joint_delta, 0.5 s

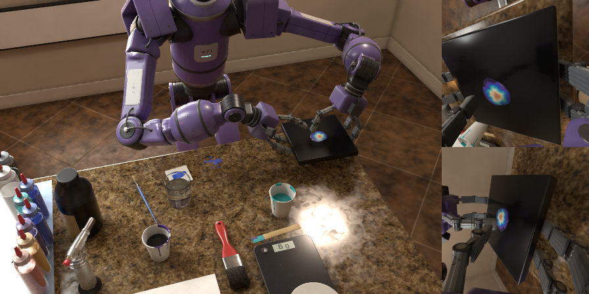R joints 65 32 -47 114 -114 58 79, 449 206 97, 3 81 -58, -2 -58 -81, 81. L joints 20 71 9 112 -87 88 -155, 455 332 72, 9 -40 -91, 3 92 -40, 126. Torso joints 481. Camera 1457 -260 1042, -72 16 -67, 24 97 -3

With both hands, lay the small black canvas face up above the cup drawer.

R468550541511505485506499 L667466361448481523491498
